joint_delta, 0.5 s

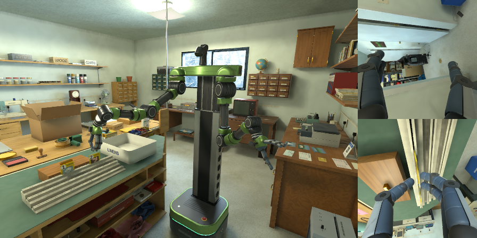R joints 2 58 44 -34 -86 -90, 828 -295 155, 27 10 -96, -4 100 9, 12, tips 0 -15 145, 12 14 146, -12 14 146. L joints 56 0 133 1 -101 -1, 369 637 196, 55 78 -31, -18 -25 -95, 126, tips 0 75 145, 12 -74 147, -12 -74 147. Torso joints 612. Base. Camera 1389 766 587, -79 -58 -22, -59 80 1

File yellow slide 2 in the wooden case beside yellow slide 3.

R497498447496544533492t500504500i500495500m500496500 L501500500501500500500 B500500500
